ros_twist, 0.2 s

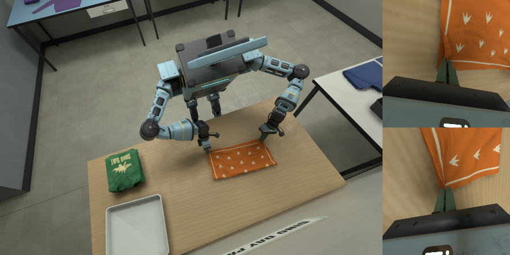R 447 -151 24, 42 2 -91, 90 -10 42, 2. L 486 226 24, 22 -36 -91, -14 -93 33, 3. Base. Camera 848 -309 1131, -48 9 -87, 31 95 -7

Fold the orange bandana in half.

right_twist: {linear: {x: -0.001, y: 0.000, z: 0.005}, angular: {x: 0.01, y: 0.14, z: 0.00}}
right_gripper: {position: 0.017}
left_twist: {linear: {x: 0.001, y: 0.001, z: 0.001}, angular: {x: 0.08, y: 0.10, z: 0.00}}
left_gripper: {position: 0.010}
cmd_vel: {linear: {x: 0.000, y: 0.000}, angular: {z: 0.00}}
